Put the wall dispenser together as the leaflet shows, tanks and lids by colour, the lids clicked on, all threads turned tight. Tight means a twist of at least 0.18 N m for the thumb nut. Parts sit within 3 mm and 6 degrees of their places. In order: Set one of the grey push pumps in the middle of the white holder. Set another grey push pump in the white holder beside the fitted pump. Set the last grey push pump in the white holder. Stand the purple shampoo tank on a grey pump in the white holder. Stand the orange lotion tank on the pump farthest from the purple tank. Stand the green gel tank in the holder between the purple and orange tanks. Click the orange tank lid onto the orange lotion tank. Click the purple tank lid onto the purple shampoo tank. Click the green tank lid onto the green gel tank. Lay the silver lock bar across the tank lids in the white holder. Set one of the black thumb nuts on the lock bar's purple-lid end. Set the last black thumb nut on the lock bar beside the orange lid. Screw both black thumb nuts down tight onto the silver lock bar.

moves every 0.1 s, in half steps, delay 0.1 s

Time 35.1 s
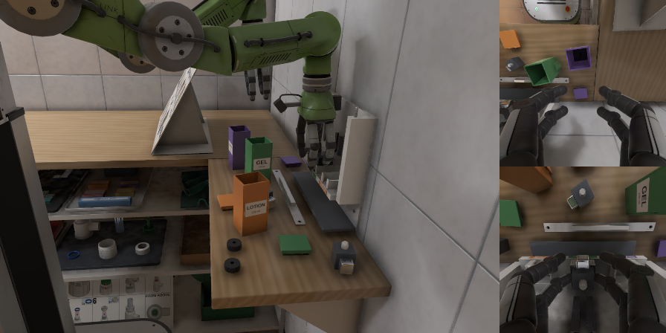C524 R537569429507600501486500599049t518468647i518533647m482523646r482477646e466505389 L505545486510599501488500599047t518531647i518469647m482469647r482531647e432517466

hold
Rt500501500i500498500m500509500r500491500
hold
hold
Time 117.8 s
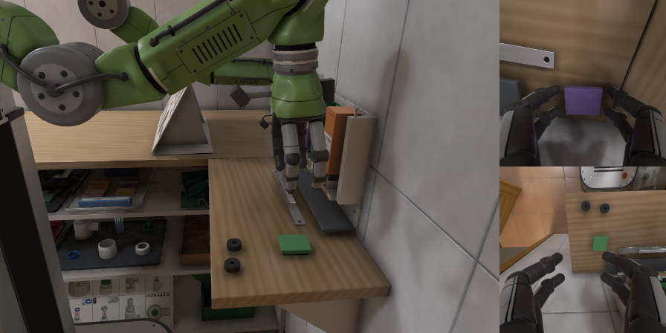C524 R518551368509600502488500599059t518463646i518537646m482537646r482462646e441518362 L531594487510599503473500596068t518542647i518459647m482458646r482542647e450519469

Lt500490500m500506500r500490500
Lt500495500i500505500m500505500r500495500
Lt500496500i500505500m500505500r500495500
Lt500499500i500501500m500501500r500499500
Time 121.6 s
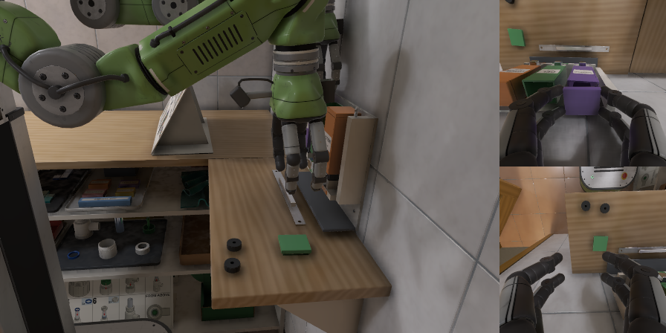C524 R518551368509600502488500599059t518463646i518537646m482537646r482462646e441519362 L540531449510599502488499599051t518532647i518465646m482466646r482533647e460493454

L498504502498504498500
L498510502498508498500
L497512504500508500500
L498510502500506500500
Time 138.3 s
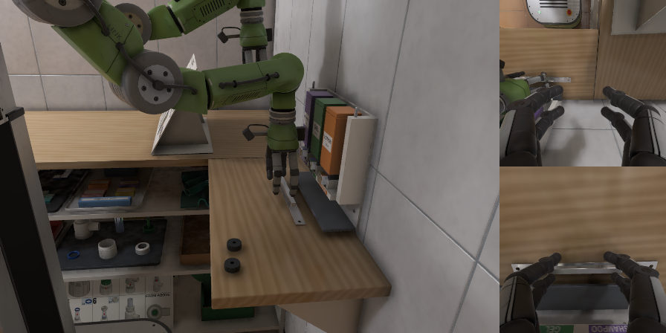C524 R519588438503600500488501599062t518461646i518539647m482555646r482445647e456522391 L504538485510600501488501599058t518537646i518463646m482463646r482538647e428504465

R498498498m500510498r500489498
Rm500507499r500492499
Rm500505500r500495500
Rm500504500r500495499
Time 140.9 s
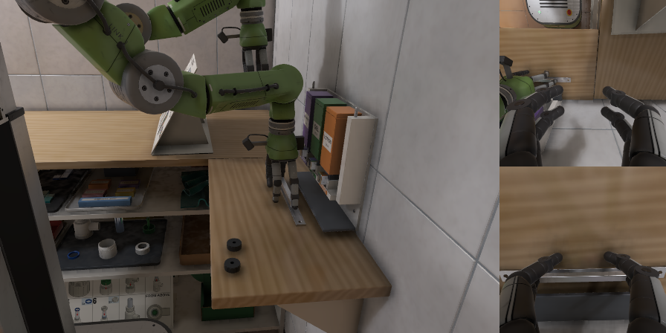C524 R520594438504600501488500599061t518463646i518539647m482575645r482423645e456522391 L504538485510600501488501599058t518537646i518463646m482463646r482538647e428504465

R499462496
R501434492
R500412488
R500392482
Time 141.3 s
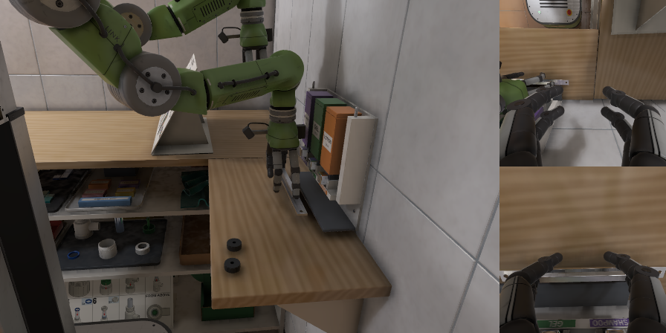C524 R520582437504600501488500599061t518463646i518539647m482575645r482423645e455522389 L504538485510600501488501599058t518537646i518463646m482463646r482538647e428504465

R501382478
R505378476500498502500
R507380477
R507390479
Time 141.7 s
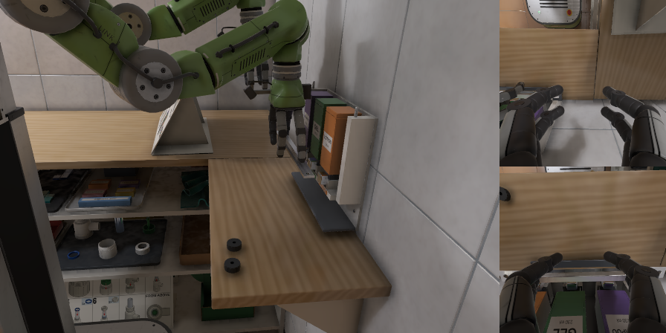C524 R520560433504600502487499599061t518463646i518539647m482575645r482423645e457521389 L504538485510600501488501599058t518537646i518463646m482463646r482538647e428504465

R508402483
R514406484
R528396484
R542398487498500500500
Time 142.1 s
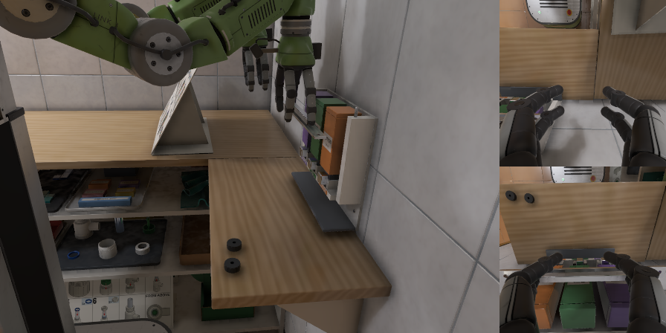C524 R523540429504600501487499599061t518463646i518539647m482575645r482423645e461510389 L504538485510600501488501599058t518537646i518463646m482463646r482538647e428504465

R557422495e549412514 Le502502500
R562454504500502500500e550432517 Le502504500
R551480509e543460514
R531498506e527484510
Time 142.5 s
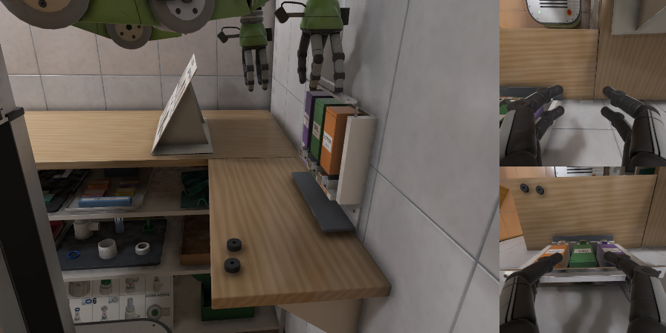C524 R535526429503600500488500599061t518463646i518539647m482575645r482423645e470491392 L504538485510600501488500599058t518537646i518463646m482463646r482538647e428504465

R512500502e512496504
Re504500501
hold
R496498497
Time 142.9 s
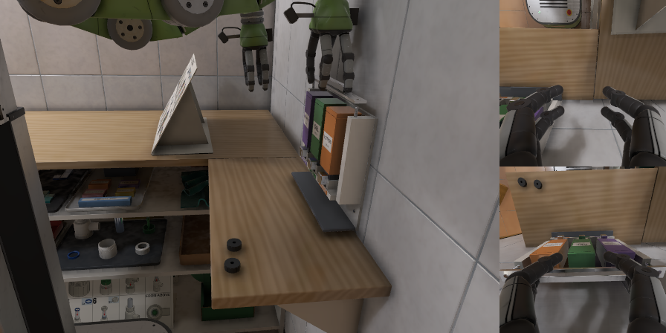C524 R538526430503600501488500599061t518463646i518539647m482575645r482423645e473489393 L504538485510600501488500599058t518537646i518463646m482463646r482538647e428504465

hold
hold
hold
hold
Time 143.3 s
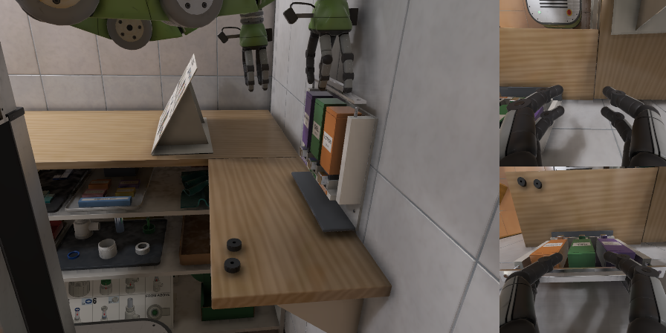C524 R538526430503600501488500599061t518463646i518539647m482575645r482423645e473489393 L504538485510600501488500599058t518537646i518463646m482463646r482538647e428504465

hold
hold
hold
R496502499501500496500
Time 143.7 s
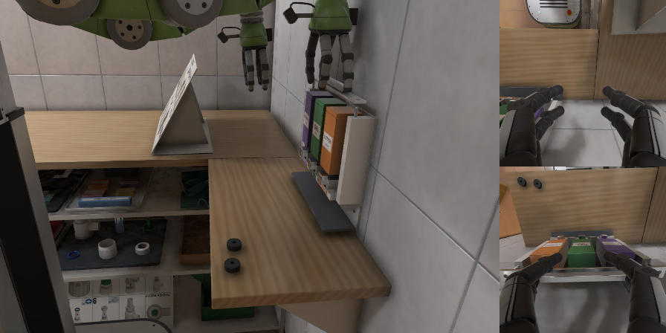C524 R538526430504600501488500599061t518463646i518539647m482575645r482423645e473489393 L504538485510600501488500599058t518537646i518463646m482463646r482538647e428504465

R496504499499502494500
R496506499
R498504500
R498504498
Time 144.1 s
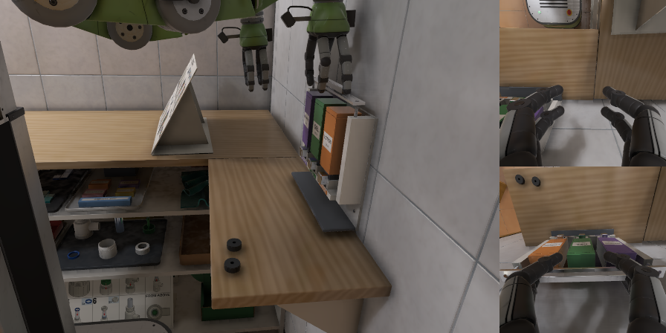C524 R538527430506600500489501599061t518463646i518539647m482575645r482423645e472491393 L504538485510600501488500599058t518537646i518463646m482463646r482538647e428504465

R496502497
R496502497
R498502498
R498502498
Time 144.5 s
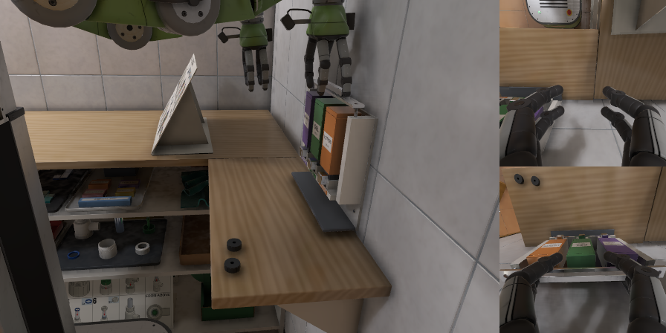C524 R538529430506600500489501599061t518463646i518539647m482575645r482423645e471492393 L504538485510600501488500599058t518537646i518463646m482463646r482538647e428504465

R498502498
hold
hold
R496498497
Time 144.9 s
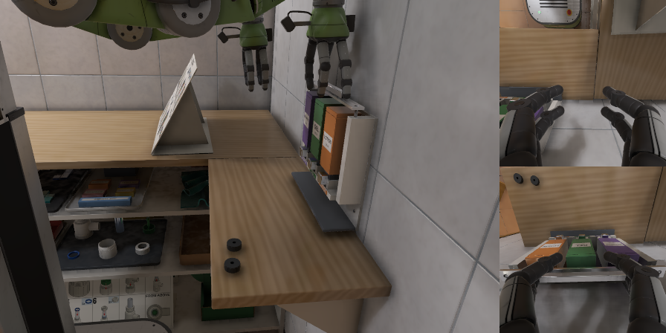C524 R538529430506600500489501599061t518463646i518539647m482575645r482423645e472493393 L504538485510600501488500599058t518537646i518463646m482463646r482538647e428504465

hold
hold
R498504498
R498512498
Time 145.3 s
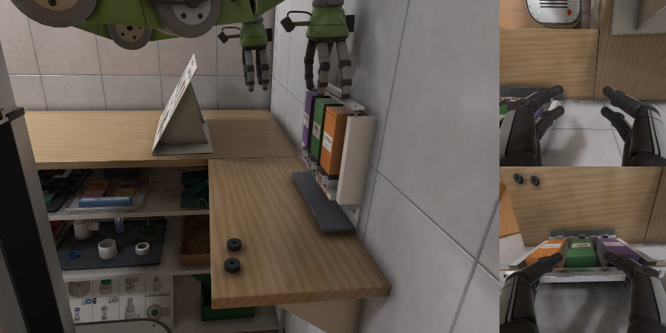C524 R538529430506600500489501599061t518463646i518539647m482575645r482422645e471493393 L504538485510600501488500599058t518537646i518463646m482463646r482538647e428504465

R498514498
R496514497
hold
hold
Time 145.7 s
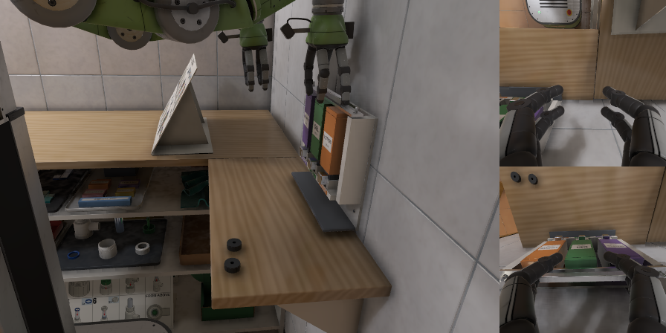C524 R538533430506600500489501599061t518463646i518539647m482575645r482422645e471495393 L504538485510600501488500599058t518537646i518463646m482463646r482538647e428504465

hold
R496500497500500500500t500499500m500506497r500494497
Rm500514493r500486493
Rr500486493
